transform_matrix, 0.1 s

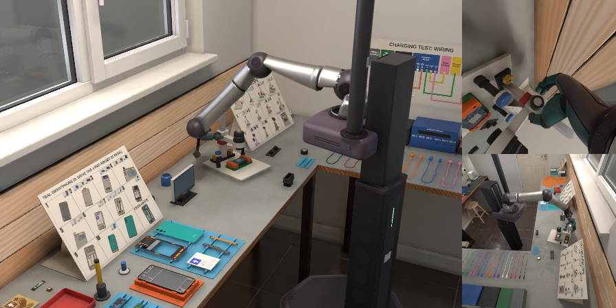R 646 95 132, -12 -92 -37, 97 -2 -26, 51, tips 15 14 124, 24 79 125, 6 80 125, -10 41 58, -22 41 53. Base. Camera -904 1639 1053, 62 -66 -42, -73 -68 -1
matrix: -0.233 0.965 -0.118 0.646 0.383 -0.020 -0.923 0.095 -0.894 -0.260 -0.365 0.132; gripper: 0.051; thumb: 0.015 0.014 0.124; index: 0.024 0.079 0.125; middle: 0.006 0.080 0.125; ring: -0.010 0.041 0.058; little: -0.022 0.041 0.053
base: 0.000 0.000 0.000

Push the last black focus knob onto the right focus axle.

matrix: -0.219 0.968 -0.121 0.651 0.400 -0.024 -0.916 0.105 -0.890 -0.249 -0.382 0.150; gripper: 0.060; thumb: 0.015 0.009 0.124; index: 0.023 0.085 0.125; middle: 0.007 0.085 0.125; ring: -0.010 0.040 0.064; little: -0.021 0.040 0.057
